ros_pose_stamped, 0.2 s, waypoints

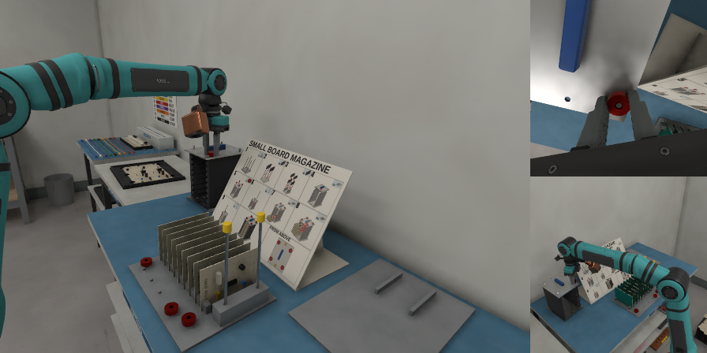R 745 55 214, 0 0 -100, 39 -92 1, 24. Base. Camera 120 -718 463, 72 61 -32, 66 -75 4
pose: {position: {x: 0.7450, y: 0.0553, z: 0.2144}, orientation: {x: 0.980, y: 0.198, z: 0.002, w: 0.003}}
gripper: {position: 0.0243}
base: {forward: 0.0000, left: 0.0000, turn_left: 0.000}

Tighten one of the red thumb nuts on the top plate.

pose: {position: {x: 0.7447, y: 0.0552, z: 0.2150}, orientation: {x: 0.982, y: 0.189, z: 0.001, w: 0.003}}
gripper: {position: 0.0393}
